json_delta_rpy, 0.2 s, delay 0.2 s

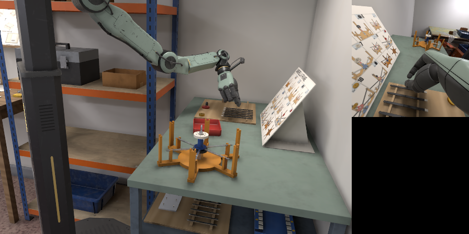R 723 -125 97, 29 -40 -87, -79 -62 2, 0, tips 19 43 148, 22 69 150, 8 52 89, -13 48 79. Base. Camera -207 -1142 470, 47 82 -32, 87 -49 3

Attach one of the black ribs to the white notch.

{"arm": {"position": {"x": 0.1, "y": -0.1, "z": -13.2}}}
